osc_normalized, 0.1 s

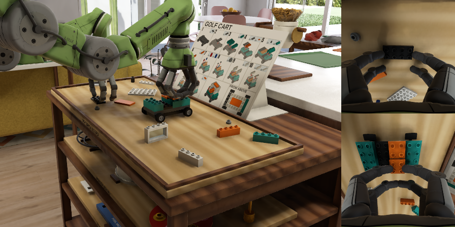R 565 -74 81, 0 0 -100, 100 3 0, 16, tips 19 -17 132, 18 15 131, -18 6 130, -18 -6 130. L 437 197 27, 0 0 -100, 5 100 0, 54, tips 18 35 135, 18 -35 135, -18 -35 135, -18 36 135. Base. Camera -14 -950 404, 50 80 -34, 85 -53 1

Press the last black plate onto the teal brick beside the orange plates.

[0.001, -0.001, -0.009, 0.000, 0.000, 0.000, 0.98, 0.000, 0.000, 0.000, 0.000, 0.000, 0.000, 0.000, 0.000, 0.000, 0.000, 0.000, 0.000, 0.000, 0.000, 0.000, 0.000, 0.000, 0.000, 0.13, 0.000, 0.000, 0.000, 0.000, 0.000, 0.000, 0.000, 0.000, 0.000, 0.000, 0.000, 0.000, 0.000, 0.000, 0.000]
